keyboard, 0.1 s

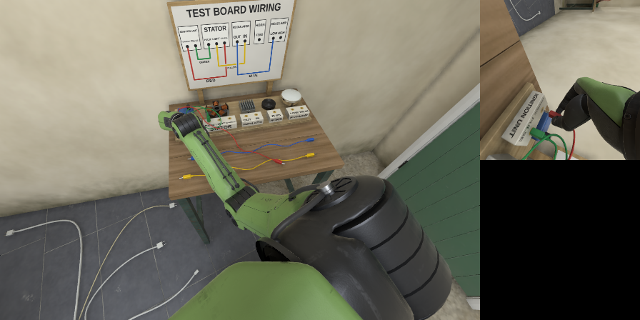R -243 526 577, 8 50 86, -100 8 4, 2, tips 17 34 125, 16 57 126, 7 45 64, -10 43 57. Base. Camera 613, 0 81 58, 100 0 0

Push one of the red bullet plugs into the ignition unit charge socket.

> f1 x1 thumb -1 0 0
